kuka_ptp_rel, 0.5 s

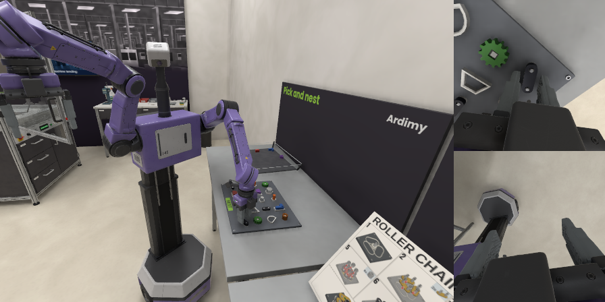R joints 157 -14 -72 77 78 -136 -11, 350 -472 1369, 0 0 -100, 0 -100 0, 94. L joints 122 -12 20 73 2 -58 39, 564 43 917, 0 0 -100, -10 -99 0, 28. Torso joints 778. Base. Camera 996 -501 1515, -65 65 -39, 70 71 1

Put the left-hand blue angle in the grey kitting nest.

R: PTP_REL {A1 -0.06, A2 0.02, A3 0.08, A4 -0.11, A5 0.05, A6 -0.05, A7 0.16}
L: PTP_REL {A1 14.63, A2 11.94, A3 -3.51, A4 23.31, A5 -5.10, A6 7.91, A7 -9.63}
L: GRIP(52.4)
